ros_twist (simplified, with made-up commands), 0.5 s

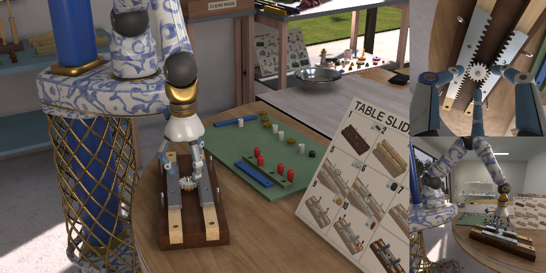R 402 -305 849, -1 0 -100, 90 44 0, 58, tips 0 -37 147, 32 18 147, -32 18 147. Base. Camera 937 -1207 1426, -43 80 -42, 89 45 -4

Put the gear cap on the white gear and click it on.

twist: {linear: {x: 0.004, y: 0.005, z: 0.010}, angular: {x: 0.00, y: 0.00, z: 0.00}}
gripper: {position: 0.054}
thumb: {thumb_x: 0.000, thumb_y: 0.005, thumb_z: 0.000}
index: {index_x: -0.007, index_y: -0.005, index_z: 0.000}
middle: {middle_x: 0.003, middle_y: -0.002, middle_z: 0.000}
cmd_vel: {linear: {x: 0.000, y: 0.000}, angular: {z: 0.000}}
